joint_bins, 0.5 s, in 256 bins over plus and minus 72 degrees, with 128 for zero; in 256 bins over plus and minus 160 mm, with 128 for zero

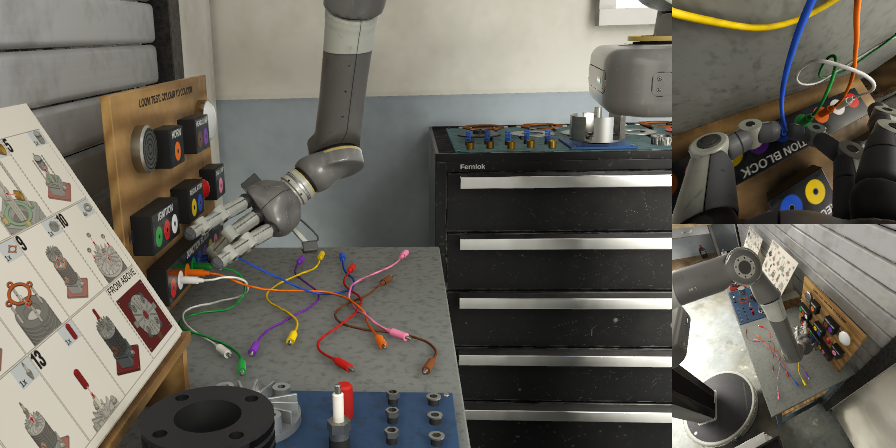R joints -9 75 -27 94 -27 -77 -4, 747 26 58, 65 51 -56, -28 85 46, 4, tips 0 -15 157, 30 112 167, 0 12 159, -30 111 168. Torso joints 902. Base. Camera 274 1131 411, 22 -94 -24, -97 -22 -3

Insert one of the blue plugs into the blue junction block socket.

126 127 131 131 140 134 123 0 128 129 128 128 119 133 128 128 128 128 126 130 128 128 128 128
